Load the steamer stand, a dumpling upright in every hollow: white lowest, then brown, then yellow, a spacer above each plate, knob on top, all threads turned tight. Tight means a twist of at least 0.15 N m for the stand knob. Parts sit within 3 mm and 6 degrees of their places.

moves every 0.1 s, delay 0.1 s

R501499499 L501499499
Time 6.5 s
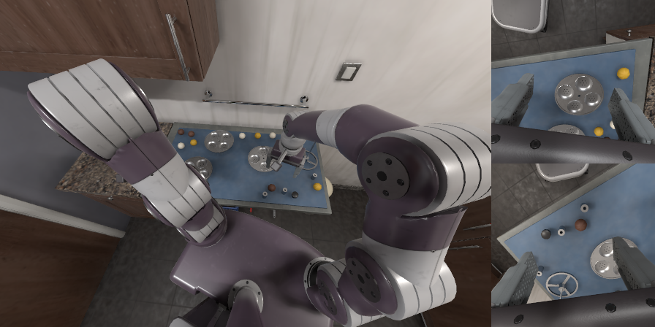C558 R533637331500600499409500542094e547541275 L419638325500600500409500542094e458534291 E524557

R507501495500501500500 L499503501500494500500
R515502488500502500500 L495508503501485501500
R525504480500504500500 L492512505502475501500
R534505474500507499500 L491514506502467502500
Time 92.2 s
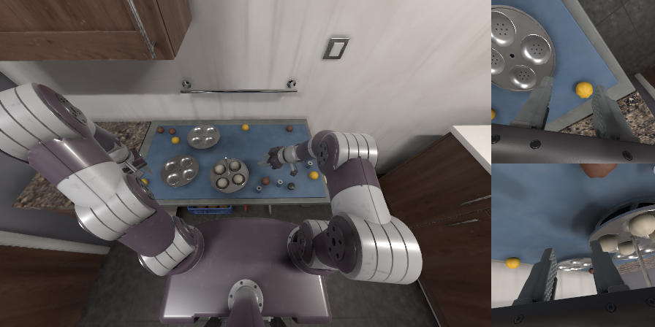C558 R525669362446576536443499418042e552569299 L391654333494600506425500434050e425544295 E500557

R561506501499517498500e521501496
R561507500500517498500e521504496
R561507500500516498500e522504498
R561506500500515499500
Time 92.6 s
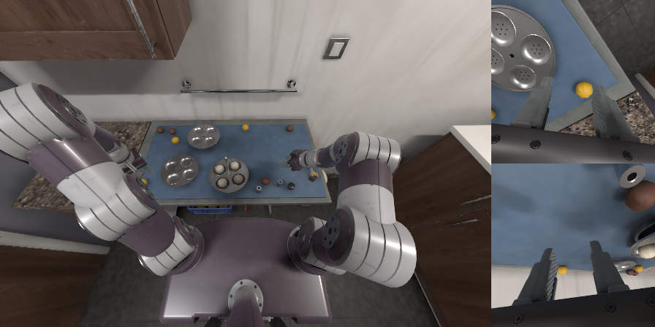C558 R551671362458577547425499434042e562570298 L391654333494600506425500434050e425543295 E500557

R560505500501514500500
R556505500501512499500
R549504500501510499500
R539503500501507500500
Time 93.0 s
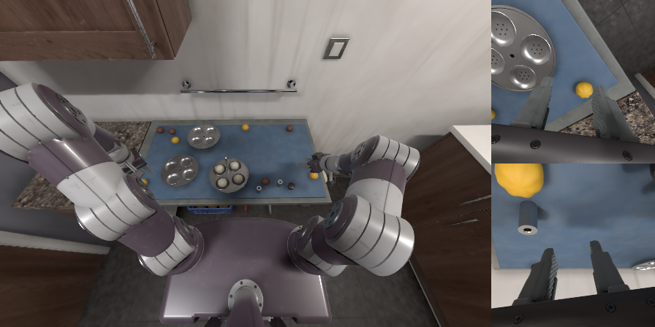C558 R576674363467577555414500449042e572574298 L391654333494600506425500434050e425544295 E500557

R529502499501505500500
R516501499
hold
hold
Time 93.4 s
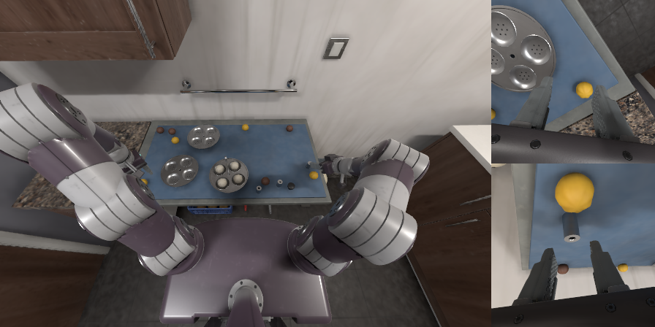C558 R586675363470576557411500454042e576575298 L391654333494600506425500434050e424544295 E500557

R500499499
R500500500
R499505502
R497511504
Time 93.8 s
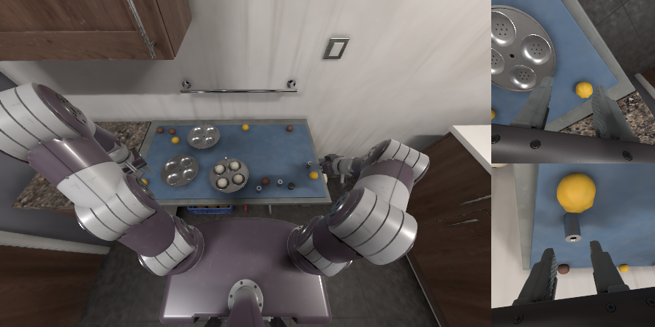C558 R586676363470576557411500454042e576576298 L391654333494600506425500434050e425544295 E500557

R495516507
R494520509500501499500
R495519509
R495516508
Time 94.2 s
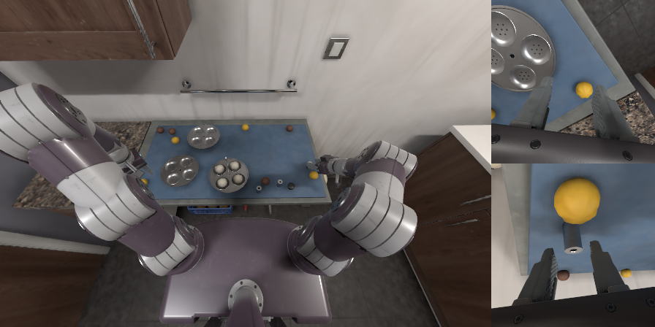C558 R583683367471577557411500455042e576583302 L391654333494600506425500434050e425544295 E500557

R496511506500500500500
R498506504
R499503502
hold
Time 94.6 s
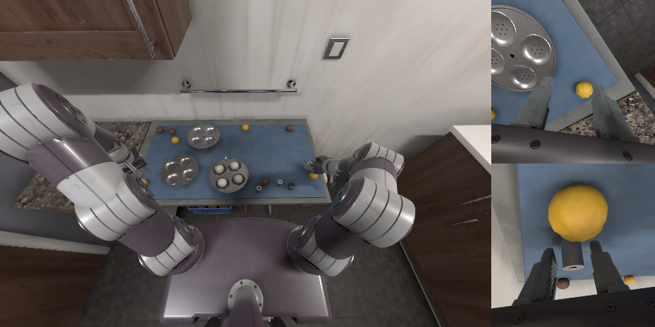C558 R582688369471577557411500455042e576586304 L391654333494600506425500434050e425544295 E500557

hold
R500499499500500500460
R500499499500500500460
R500499499500500500472
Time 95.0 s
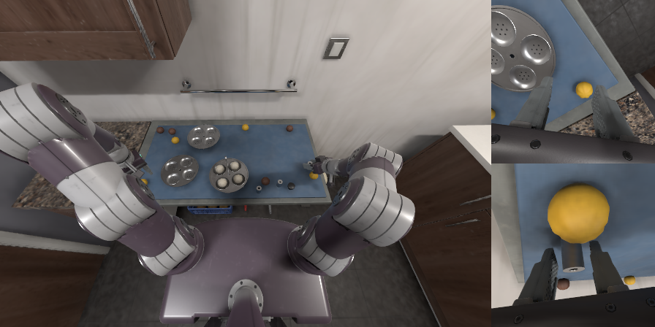C558 R582688370471577557411500455023e576587305 L391654333494600506425500434050e425544295 E500557

hold
hold
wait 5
R498488499500499500500
R495475498500498499500
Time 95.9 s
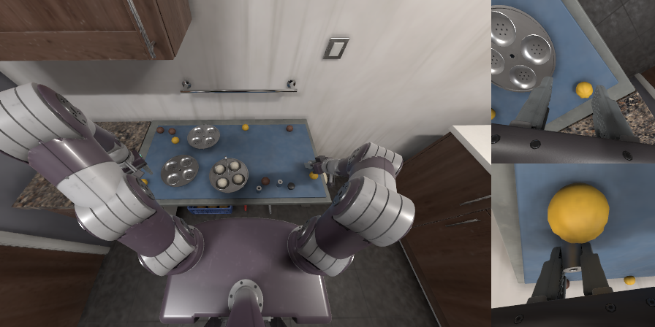C558 R582688369471577557411500455023e575585304 L391654333494600506425500434050e425544295 E500557

R486467496499496499500
R474463494498493499500
R461464493498489498500
R451469491497487498500
